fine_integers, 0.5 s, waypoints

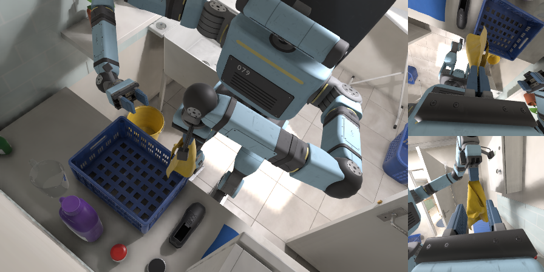R 531 -239 1373, 17 93 34, 98 -18 0, 40. L 560 -30 1447, -5 0 -100, 17 -99 -1, 2. Camera 935 116 2107, -52 -15 -84, -56 80 20
53124,-23945,137322,-10531,-8819,-15020,4041,55955,-2983,144700,-31255,-2689,851,191

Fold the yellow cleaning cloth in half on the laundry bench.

53126,-23944,137323,-10531,-8820,-15021,4041,55950,-2986,144704,-31256,-2672,851,0
